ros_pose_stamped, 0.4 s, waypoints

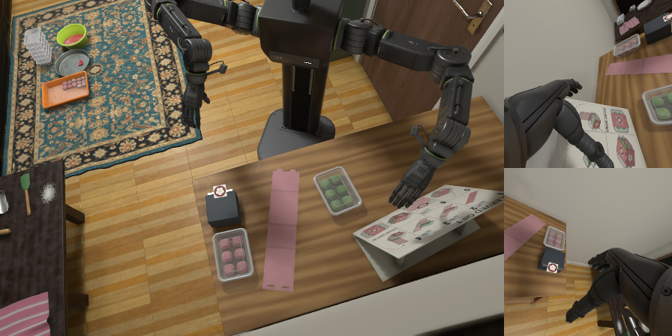R 507 -205 1180, 0 0 -100, 100 0 0, 81, tips 13 -10 103, 18 89 104, 3 90 105, -11 90 102, -24 88 86. L 557 450 1114, 6 1 -100, -92 40 -5, 81, tips 12 28 92, 17 -107 93, 3 -107 93, -11 -108 90, -25 -103 72. Base. Camera 1010 221 2049, -37 -22 -90, -31 94 -9
right_pose: {position: {x: 0.5073, y: -0.2049, z: 1.1800}, orientation: {x: -0.707, y: -0.707, z: 0.001, w: 0.001}}
right_gripper: {position: 0.0806}
right_thumb: {thumb_x: 0.0125, thumb_y: -0.0104, thumb_z: 0.1033}
right_index: {index_x: 0.0178, index_y: 0.0890, index_z: 0.1043}
right_middle: {middle_x: 0.0033, middle_y: 0.0896, middle_z: 0.1053}
right_ring: {ring_x: -0.0106, ring_y: 0.0899, ring_z: 0.1022}
right_little: {little_x: -0.0237, little_y: 0.0878, little_z: 0.0858}
left_pose: {position: {x: 0.5566, y: 0.4502, z: 1.1142}, orientation: {x: -0.549, y: 0.835, z: -0.014, w: 0.027}}
left_gripper: {position: 0.0806}
left_thumb: {thumb_x: 0.0124, thumb_y: 0.0280, thumb_z: 0.0919}
left_index: {index_x: 0.0175, index_y: -0.1067, index_z: 0.0926}
left_middle: {middle_x: 0.0034, middle_y: -0.1072, middle_z: 0.0933}
left_ring: {ring_x: -0.0107, ring_y: -0.1077, ring_z: 0.0904}
left_little: {little_x: -0.0252, little_y: -0.1027, little_z: 0.0725}
base: {forward: 0.0000, left: 0.0000, turn_left: 0.000}

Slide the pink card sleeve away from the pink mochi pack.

right_pose: {position: {x: 0.5073, y: -0.2050, z: 1.1799}, orientation: {x: -0.707, y: -0.707, z: 0.001, w: 0.001}}
left_pose: {position: {x: 0.5402, y: 0.3905, z: 1.0801}, orientation: {x: -0.417, y: 0.909, z: -0.012, w: 0.013}}
left_thumb: {thumb_x: 0.0126, thumb_y: 0.0283, thumb_z: 0.0917}
left_index: {index_x: 0.0175, index_y: -0.1069, index_z: 0.0925}
left_middle: {middle_x: 0.0035, middle_y: -0.1073, middle_z: 0.0933}
left_ring: {ring_x: -0.0108, ring_y: -0.1084, ring_z: 0.0902}
base: {forward: 0.0001, left: 0.0000, turn_left: 0.000}
